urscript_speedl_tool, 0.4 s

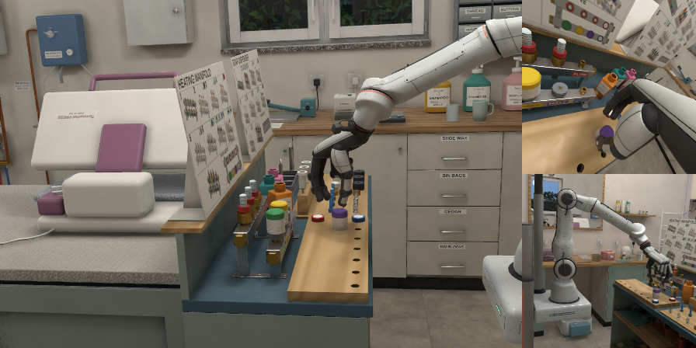R 159 459 1514, -1 100 -1, -58 0 81, 50, tips 21 31 176, 34 102 178, 8 102 178, -14 57 93, -31 57 82. Base. Camera 1435, -1 25 97, 100 5 0

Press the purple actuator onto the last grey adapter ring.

speedl(in_tool([-0.061, 0.006, 0.039, 0.01, 0.00, 0.01]), a=5)
rq_move(161)
set_thumb([0.000, 0.000, 0.000])
set_index([0.000, 0.000, 0.000])
set_middle([0.000, 0.000, 0.000])
set_ring([0.000, 0.000, 0.000])
set_little([0.001, -0.005, 0.006])
set_base([0.000, 0.000, 0.000])
